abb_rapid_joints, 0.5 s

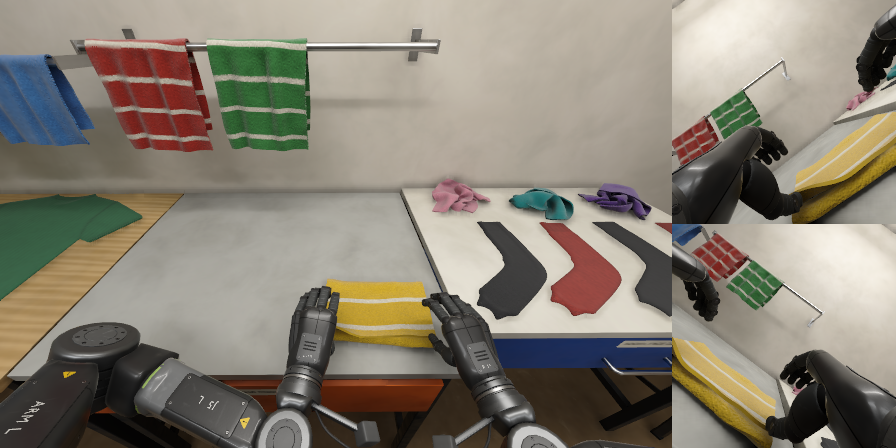R joints 52 70 -94 142 -52 -69 104, 420 -191 233, 78 13 -61, 60 12 79, 55, tips 15 12 124, 21 82 125, 4 82 125, -13 82 122, -28 84 109. L joints 68 27 -107 130 -38 -99 93, 435 11 234, 78 -12 -61, -60 12 -79, 56, tips 15 -11 124, 21 -82 125, 4 -82 125, -13 -82 121, -27 -84 109. Torso joints 212. Base. Head 0 30. Camera 145 -1 681, 80 0 -60, 0 -100 0
T_ROB_R: MoveAbsJ [52.3,69.8,-94.1,141.7,-51.5,-69.2,104.2], vmax, fine, tool0;
T_ROB_R: g_MoveTo 55.3;
T_ROB_R: Set_thumb [15.0,11.8,124.5];
T_ROB_R: Set_index [20.7,81.8,125.4];
T_ROB_R: Set_middle [3.7,82.4,125.0];
T_ROB_R: Set_ring [-12.8,82.0,121.9];
T_ROB_R: Set_little [-27.7,84.2,109.3];
T_ROB_L: MoveAbsJ [68.0,26.7,-106.6,130.5,-37.7,-99.0,92.8], vmax, fine, tool0;
T_ROB_L: g_MoveTo 55.5;
T_ROB_L: Set_thumb [15.1,-11.5,124.3];
T_ROB_L: Set_index [21.1,-81.9,125.0];
T_ROB_L: Set_middle [3.8,-82.1,125.2];
T_ROB_L: Set_ring [-12.6,-82.3,121.3];
T_ROB_L: Set_little [-27.5,-83.9,108.8];
Set_torso [212.0];
Set_base [0.0,0.0,0.0];
Set_head [0.1,29.8];

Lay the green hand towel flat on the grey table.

T_ROB_R: MoveAbsJ [51.3,70.4,-94.1,141.6,-57.1,-70.1,105.8], vmax, fine, tool0;
T_ROB_R: g_MoveTo 74.8;
T_ROB_R: Set_thumb [15.0,1.8,124.5];
T_ROB_R: Set_index [20.7,91.8,125.4];
T_ROB_R: Set_middle [3.7,91.4,125.0];
T_ROB_R: Set_ring [-12.8,92.0,121.9];
T_ROB_R: Set_little [-27.3,92.4,108.2];
T_ROB_L: MoveAbsJ [65.0,28.1,-107.4,133.8,-43.1,-100.9,90.3], vmax, fine, tool0;
T_ROB_L: g_MoveTo 74.7;
T_ROB_L: Set_thumb [15.1,-1.6,124.3];
T_ROB_L: Set_index [21.1,-91.9,125.0];
T_ROB_L: Set_middle [3.8,-92.1,125.2];
T_ROB_L: Set_ring [-12.6,-92.3,121.3];
T_ROB_L: Set_little [-27.6,-91.9,108.3];
Set_torso [210.9];
Set_base [0.1,0.0,0.0];
